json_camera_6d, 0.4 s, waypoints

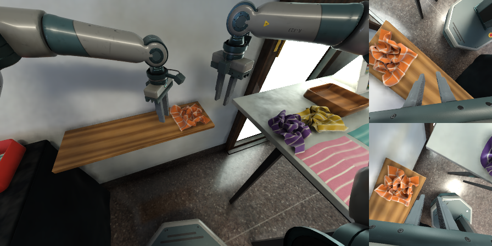R 151 -95 537, 0 69 72, 63 56 -54, 33. L -88 -29 572, 0 69 72, -33 68 -65, 32. Base. Head -6 46. Camera 523, 0 -69 -72
{"right": {"position": [0.151, -0.095, 0.537], "rotation": [0.778, -0.453, 0.435, 0.628, 0.560, -0.540], "gripper": 0.033}, "left": {"position": [-0.088, -0.029, 0.572], "rotation": [0.944, 0.239, -0.227, -0.330, 0.684, -0.650], "gripper": 0.032}, "base": [0.000, 0.000, 0.000], "head": [-0.099, 0.799]}

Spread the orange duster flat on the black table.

{"right": {"position": [0.159, -0.114, 0.553], "rotation": [0.661, -0.538, 0.524, 0.751, 0.474, -0.460], "gripper": 0.033}, "left": {"position": [-0.037, -0.016, 0.614], "rotation": [0.916, 0.292, -0.277, -0.402, 0.676, -0.618], "gripper": 0.032}, "base": [0.000, 0.000, 0.000], "head": [-0.100, 0.799]}
